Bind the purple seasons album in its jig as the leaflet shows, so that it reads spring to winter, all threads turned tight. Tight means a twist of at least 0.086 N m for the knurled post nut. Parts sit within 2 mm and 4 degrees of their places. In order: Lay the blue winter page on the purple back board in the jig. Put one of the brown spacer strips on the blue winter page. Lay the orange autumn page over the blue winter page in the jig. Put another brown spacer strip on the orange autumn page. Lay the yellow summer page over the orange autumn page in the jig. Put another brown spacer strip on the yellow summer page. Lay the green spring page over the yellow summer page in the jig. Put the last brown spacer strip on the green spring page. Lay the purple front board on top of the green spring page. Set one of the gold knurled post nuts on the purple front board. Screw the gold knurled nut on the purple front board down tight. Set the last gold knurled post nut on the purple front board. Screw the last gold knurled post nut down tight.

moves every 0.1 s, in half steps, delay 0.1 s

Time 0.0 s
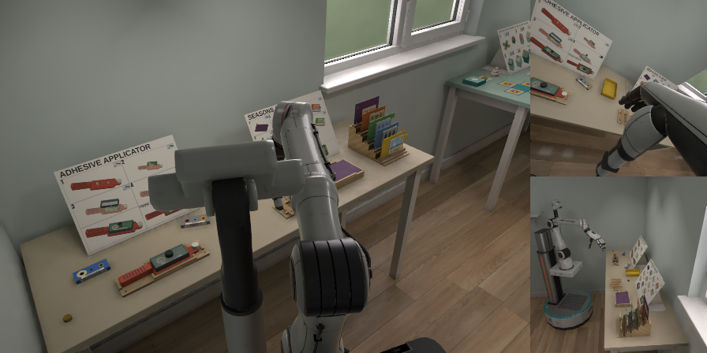C533 R495658479501600500468500595137t521485675i530648677m506649678r482650673l460647646e517605347

hold
Ri499500500m500498500
Ri497500500m500473498r500485502l500497502
Ri494500500m501437479r501441491l502469509
Ri493500499m502423446r502416458l509424494
Rm503445439r503430425l510414454
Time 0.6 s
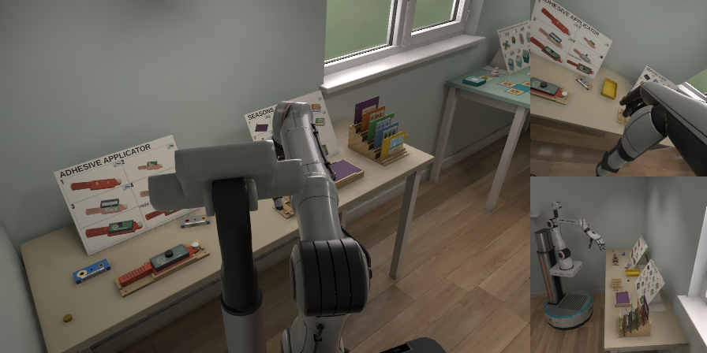C533 R495658479501600500468500595110t521484675i524647677m507584654r483588660l464608655e517605347

Rm502478457r502470440l506446436
Rm501496484r501494471l501487452
R500500500m500499491r501500495l499502479
Ri500501500m500500494r501500493l501501491
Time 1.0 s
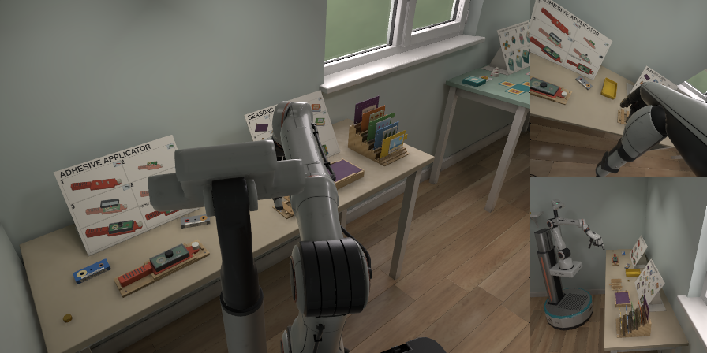C533 R495658479501600500468500595097t521484675i522643678m509562610r485556600l469555589e517605347

R508504502495500503500t500506501i500496500l501500495
R517510506486498509500t500511501i500490500
R524514510478498513500t500513501i500488500
R532516514475498517500t500513500i500489499
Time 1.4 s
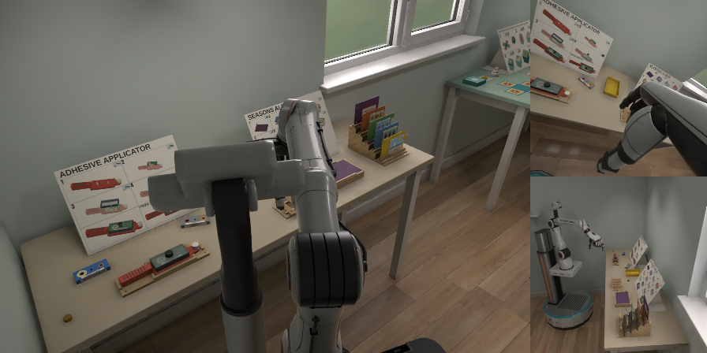C533 R498660480495599491467507594081t522495677i522633678m509562606r486557594l470555584e515604353

R535512517474498521500t500512500i500488500
R537508517475496525500t499512500i499488500
R539502518479496528500t500513500i500487500
R540498520482496531500t500512500i500488500
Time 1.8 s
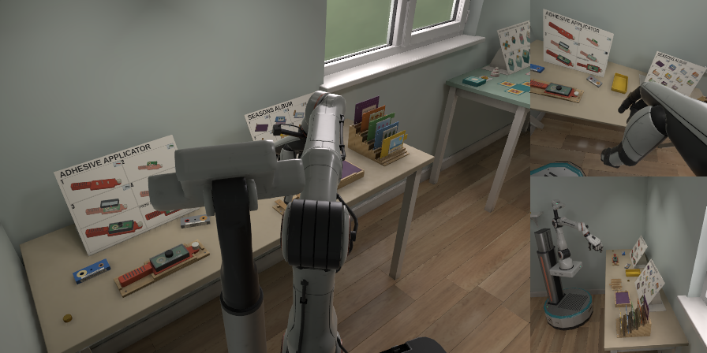C533 R505662482478594473462517591058t521511677i521618678m509562606r486557594l470555584e515602370

R542492520488496534500t500511500i500488500
R546488523492496535500t500510500i500488500
R550482522494498534500t500510500i500488500
R554478523498498534500t500510500i500488500
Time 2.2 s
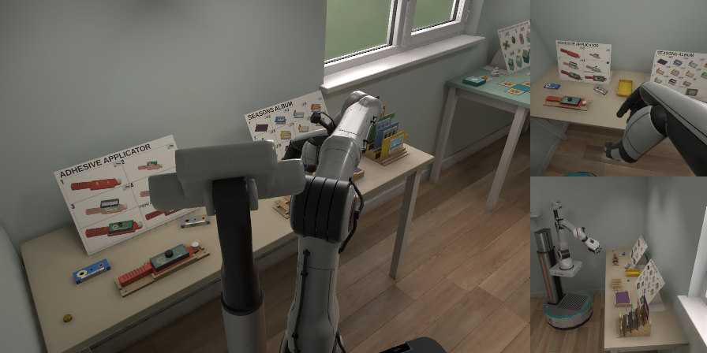C533 R514659487456583467456512589037t521524677i522602678m509562606r486557594l470555584e521603385

R558476522502500535500t500510500i500488500
R563476521504500534500t500510500i500488500
R558478516507500530500t500511500i500489500
R548482514506500526500t500511500i500494500
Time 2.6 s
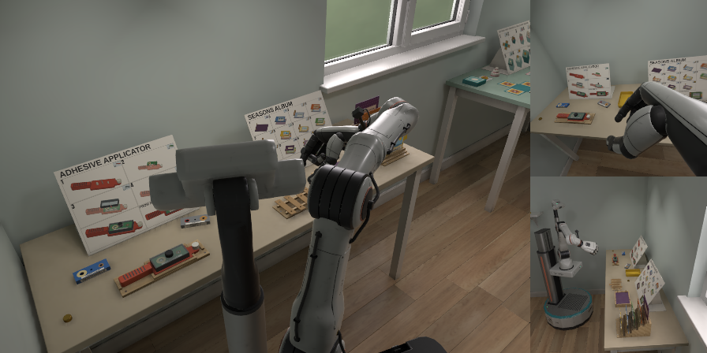C533 R526653492436571470454497589017t521537677i522588678m509562606r486557594l470555584e530606396

R531486507504500517500t500511500i500496500
R512494503t500503499i501495499m500500499
R499498498500500502500t501514495i503482494m500500496r500501496l501501498
Rt500503500i500501500m500499500r499500500l501500500
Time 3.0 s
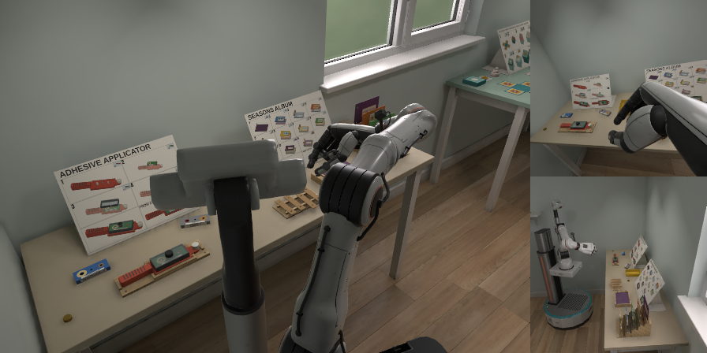C533 R530651493431566471455492589001t522548675i523578677m509562604r486557593l470556584e534608399

Rt501508498i501495498m500500499r500500499l500500499
Rt502517495i503486494m500500497r500500497l500500497
Rt500498502i499506502m500500501r500500501l500500501
Rt500503500i500499500m500500501r499500500l500500501
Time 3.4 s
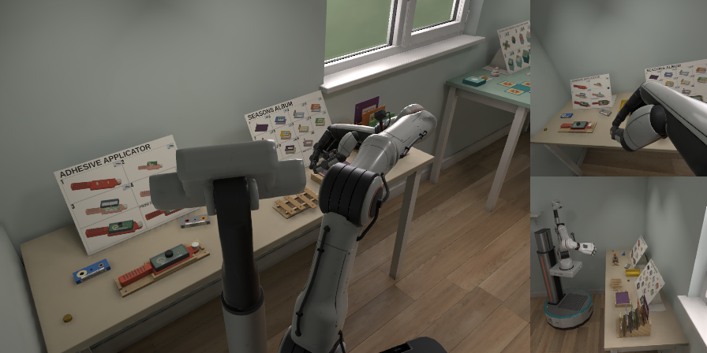C533 R530651493431566471455492589000t522556674i525574675m509562602r486557591l470556582e534608399

Rt499493503i498510503m500500503r500500503l500500503
R499498498t499495501i498506501
Ri498507502r500500501
hold
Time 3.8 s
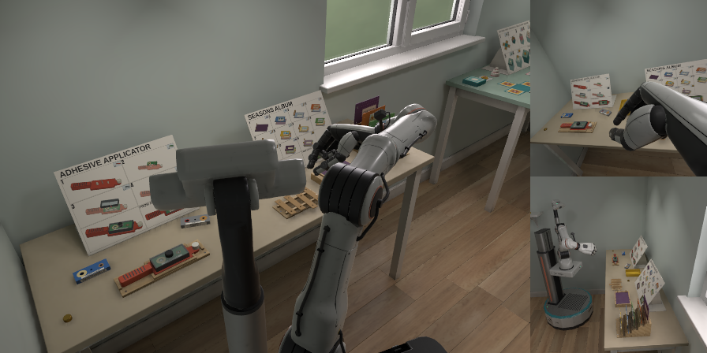C533 R530651493431566471455492589001t521550676i522582678m509562605r486557594l469556585e534608399

hold
hold
B501497500
B504492500
B507486500
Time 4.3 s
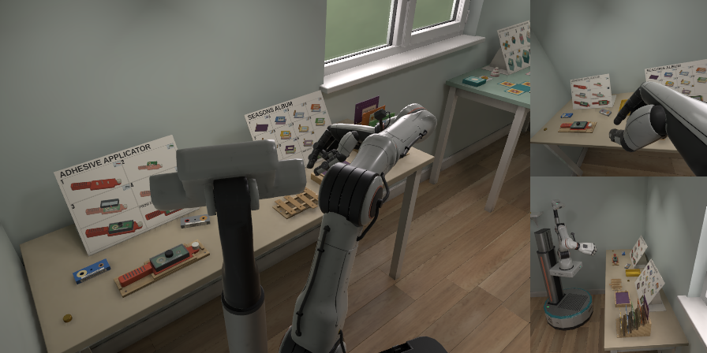C533 R531651494431566471455492589002t521549676i522583678m509562605r486557594l469556585e535608400

B509481500
B511477500
B513472500
R500498500 B515467500
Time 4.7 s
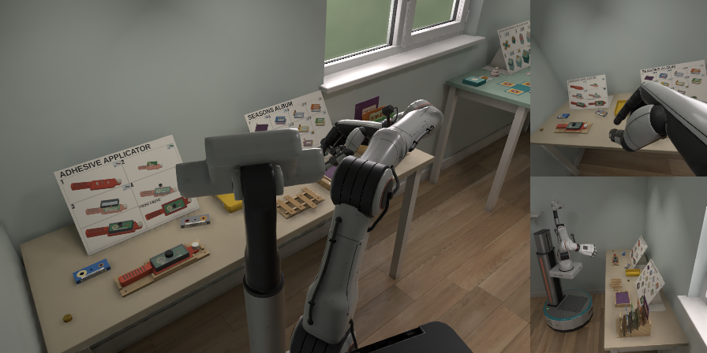C533 R538651502431566471455492589002t521549676i522583678m509562605r486557594l469556585e543608408

B518462500
B520457500
B522453500
B523450500
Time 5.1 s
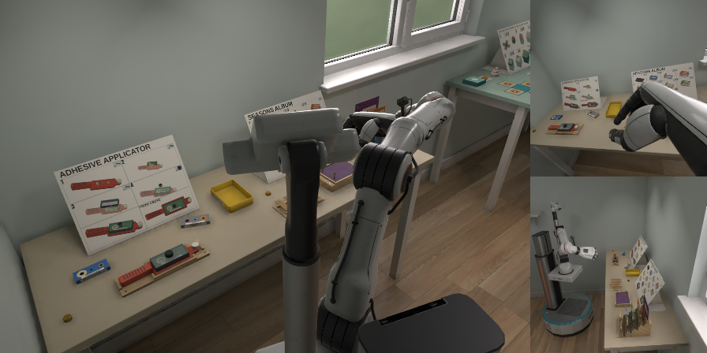C533 R553651516431566471455492589002t521549676i522583678m509562605r486557594l469556585e557608422

B524448500
B526444500
B528441500
B529438500
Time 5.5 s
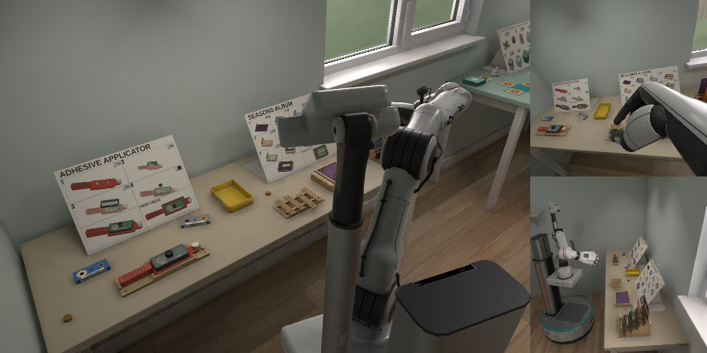C533 R573651534431566471455492589002t521549676i522583678m509562605r486557594l469556585e577608440

B530436500
B530435500
B530435500
B531434500
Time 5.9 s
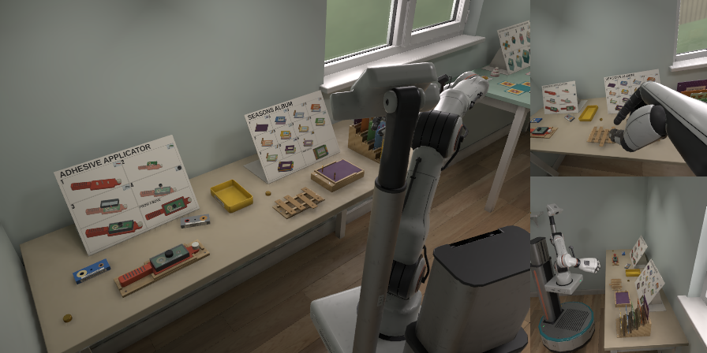C533 R595651556431566471455492589002t521549676i522583678m509562605r486557594l469556585e599608462

B531433500
B531433500
B530435500
B530436500
